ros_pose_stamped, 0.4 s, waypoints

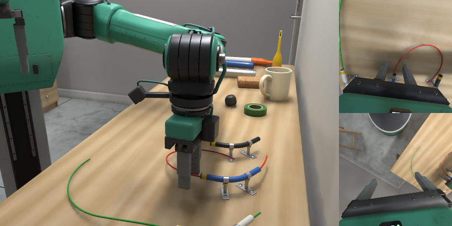R 577 -28 1042, 0 0 -100, 0 100 0, 110. L 696 265 847, 0 0 -100, -65 76 0, 41. Camera 1121 17 1153, -84 41 -36, 44 90 0
right_pose: {position: {x: 0.5771, y: -0.0283, z: 1.0423}, orientation: {x: 0.000, y: -1.000, z: 0.001, w: 0.001}}
right_gripper: {position: 0.1100}
left_pose: {position: {x: 0.6956, y: 0.2653, z: 0.8467}, orientation: {x: 0.349, y: -0.937, z: -0.001, w: 0.002}}
left_gripper: {position: 0.0408}

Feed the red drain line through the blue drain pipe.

right_pose: {position: {x: 0.5771, y: -0.0282, z: 1.0423}, orientation: {x: 0.000, y: -1.000, z: 0.001, w: 0.001}}
left_pose: {position: {x: 0.6903, y: 0.2688, z: 0.8985}, orientation: {x: 0.349, y: -0.937, z: -0.001, w: 0.002}}
left_gripper: {position: 0.0833}
